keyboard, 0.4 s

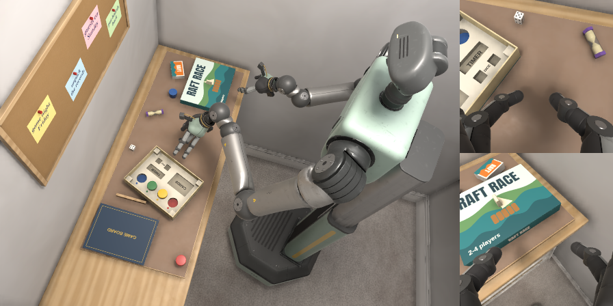R 268 1281 993, -49 71 51, 72 0 69, 90, tips 0 -55 145, 23 101 131, 0 53 147, -23 101 131. L -12 1293 719, -55 83 5, 11 2 99, 32, tips 0 26 145, 23 -102 129, 0 -24 147, -23 -98 133. Base. Camera 1408, 12 89 44, 99 -14 0

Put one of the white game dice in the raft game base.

L> d41 f1 w82 i1 q6 l2
